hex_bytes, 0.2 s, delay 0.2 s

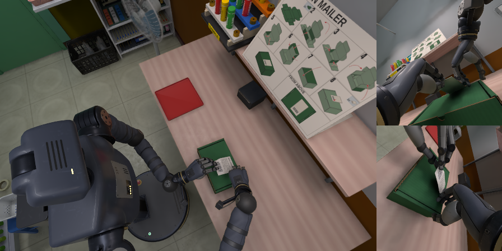R 155 984 144, 24 97 8, -26 -1 96, 35, tips 15 22 124, 21 71 126, 4 73 125, -12 73 122, -28 75 109. L 55 936 192, 85 41 33, -36 91 -20, 0, tips 16 -40 124, 23 -49 125, 4 -52 126, -12 -48 121, -27 -49 110. Base. Camera 1926, -7 91 40, 100 7 0

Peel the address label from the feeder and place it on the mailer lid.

7BF91B7578008008009CF8008008007F67DA7FD80080080080080080080080080080481A8237F47EB7F6FFF800800800800800800800800800800800800800800800800800800
